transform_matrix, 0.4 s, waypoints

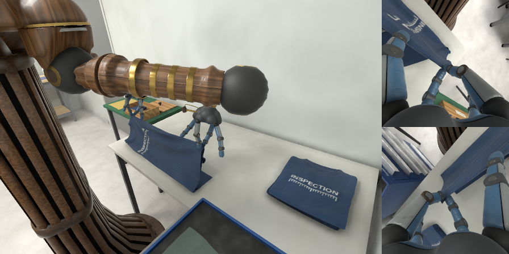R 480 -263 214, -39 -7 -92, 90 17 -40, 0, tips 0 -9 180, 128 0 171, 1 10 180, -116 0 177. L 365 349 214, -39 -7 -92, -90 -17 40, 0, tips 0 7 180, 115 0 177, 0 -11 179, -116 0 177. Base. Camera 58 -861 694, 47 75 -47, 82 -57 -8
right matrix: -0.181 0.904 -0.388 0.480 0.983 0.166 -0.073 -0.263 -0.002 -0.395 -0.919 0.214; gripper: 0.000; thumb: 0.000 -0.009 0.180; index: 0.128 0.000 0.171; middle: 0.001 0.010 0.180; ring: -0.116 0.000 0.177
left matrix: 0.188 -0.902 -0.389 0.365 -0.982 -0.174 -0.069 0.349 -0.005 0.395 -0.919 0.214; gripper: 0.000; thumb: 0.000 0.007 0.180; index: 0.115 0.000 0.177; middle: 0.000 -0.011 0.179; ring: -0.116 0.000 0.177
base: 0.000 0.000 0.000

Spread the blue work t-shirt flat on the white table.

right matrix: -0.180 0.915 -0.360 0.506 0.984 0.167 -0.067 -0.259 -0.002 -0.366 -0.930 0.193; thumb: 0.000 0.018 0.162; index: 0.130 0.000 0.170; middle: 0.000 -0.027 0.153
left matrix: 0.188 -0.913 -0.362 0.391 -0.982 -0.176 -0.065 0.354 -0.005 0.368 -0.930 0.193; thumb: 0.000 -0.018 0.163; middle: 0.000 0.024 0.154
